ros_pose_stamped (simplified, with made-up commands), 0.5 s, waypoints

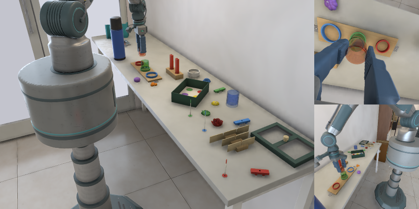R 425 507 132, 0 -1 -100, -5 100 -1, 40. Base. Camera 35 -1042 685, 25 82 -51, 95 -32 -4
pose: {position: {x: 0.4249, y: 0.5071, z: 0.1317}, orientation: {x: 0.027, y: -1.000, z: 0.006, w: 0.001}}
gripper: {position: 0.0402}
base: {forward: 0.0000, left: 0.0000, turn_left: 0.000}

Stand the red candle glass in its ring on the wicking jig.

pose: {position: {x: 0.4240, y: 0.5949, z: 0.0910}, orientation: {x: 0.048, y: -0.999, z: 0.000, w: -0.001}}
gripper: {position: 0.0349}
base: {forward: 0.0000, left: -0.0001, turn_left: 0.000}
